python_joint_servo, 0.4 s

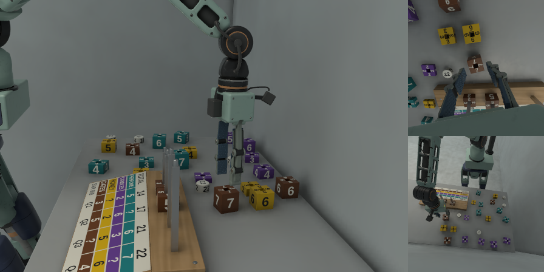R joints 37 55 19 78 -20 51 -20, 572 -248 895, 0 0 -100, 13 -99 0, 58. Torso joints 416. Base. Camera 308 -993 1197, 25 93 -27, 97 -25 4
arm.servo_j([0.638, 0.956, 0.340, 1.359, -0.357, 0.883, -0.340])
arm.gripper.move(0.058)
torso.move(0.416)
base.move(0.000, 0.000, 0.000)

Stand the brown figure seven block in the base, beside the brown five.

arm.servo_j([0.627, 1.002, 0.324, 1.358, -0.366, 0.837, -0.333])
